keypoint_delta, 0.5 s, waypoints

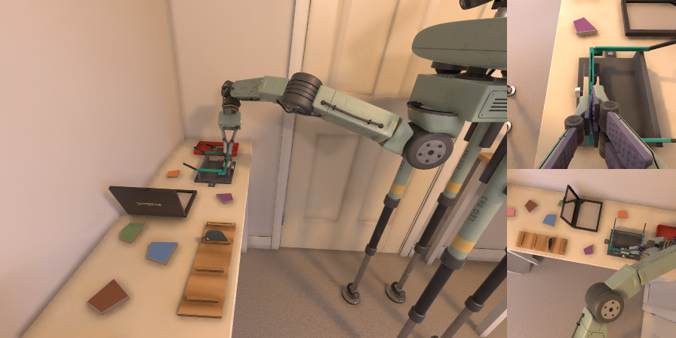R -85 363 796, -2 77 -64, -100 0 4, 1. Base. Camera 440, 2 48 87, 100 -3 0

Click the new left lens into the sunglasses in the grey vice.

R500498500516500499484500501 B500500500
